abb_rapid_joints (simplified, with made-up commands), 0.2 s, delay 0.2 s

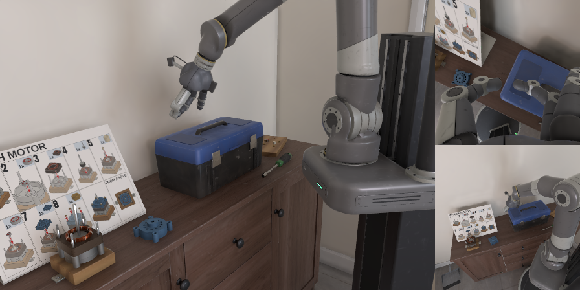R joints 70 -4 39 125 4 32 63, 514 -239 286, 46 -21 -86, -36 -93 4, 21, tips 0 -23 158, 30 123 159, 0 21 160, -30 123 159. Torso joints 723. Base. Camera 473 915 555, -7 -95 -31, -100 8 -3
MoveAbsJ [69.9,-4.4,39.3,125.2,3.5,32.5,63.3], v10, fine, tool0;
g_MoveTo 20.5;
Set_thumb [0.0,-22.9,157.6];
Set_index [30.3,122.8,158.8];
Set_middle [0.0,20.9,159.6];
Set_ring [-30.3,122.8,158.7];
Set_torso [722.9];
Set_base [0.0,0.0,0.0];

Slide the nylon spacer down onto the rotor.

MoveAbsJ [74.5,-4.8,31.9,125.9,3.0,32.7,62.7], v300, fine, tool0;
Set_thumb [0.0,-22.8,157.7];
Set_index [30.3,124.8,156.9];
Set_middle [0.0,20.3,159.7];
Set_ring [-30.3,125.5,156.1];
